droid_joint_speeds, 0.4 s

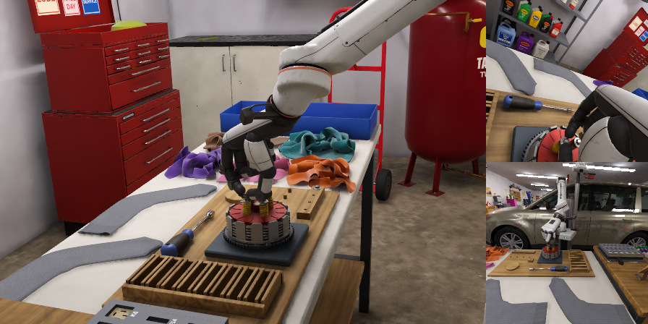R joints -22 12 114 -55 34 63, 636 165 116, 3 -1 -100, 97 -22 3, 3, tips 24 50 155, 25 83 156, 9 64 89, -15 60 80, -31 60 72. Torso joints 453. Base. Camera 11 933 506, 61 -74 -30, -78 -63 -4

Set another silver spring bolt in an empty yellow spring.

[-0.11, 0.10, -0.08, -0.26, 0.36, 0.44, 1.00, 0.000, 0.000, 0.000, 0.000, 0.000, 0.000, 0.000, 0.000, 0.000, 0.000, 0.000, 0.000, 0.000, 0.000, 0.000, 0.000, 0.000, 0.000, 0.000]
